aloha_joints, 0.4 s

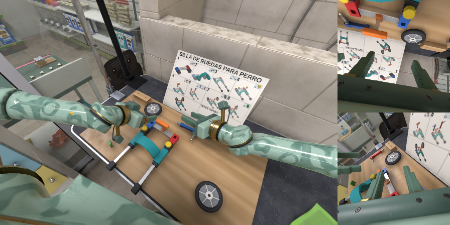R joints 77 25 -106 102 -6 -23 -74, 486 82 156, 43 82 -38, 81 -54 -24, 42. L joints 65 74 -94 137 24 -60 94, 438 255 156, 74 -18 -65, 25 97 1, 80. Torso joints 346. Base. Head 22 50. Camera 134 29 598, 59 24 -77, 38 -93 0
[1.142, 1.299, -1.643, 2.386, 0.411, -1.056, 1.643, 0.73, 1.350, 0.443, -1.856, 1.777, -0.101, -0.397, -1.286, 0.38, 0.346, 0.000, 0.000, 0.000, 0.385, 0.876]

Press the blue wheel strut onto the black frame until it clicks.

[1.141, 1.299, -1.643, 2.384, 0.409, -1.054, 1.643, 0.73, 1.441, 0.323, -1.975, 1.503, -0.263, -0.002, -1.424, 0.38, 0.346, 0.000, 0.000, 0.000, 0.382, 0.876]
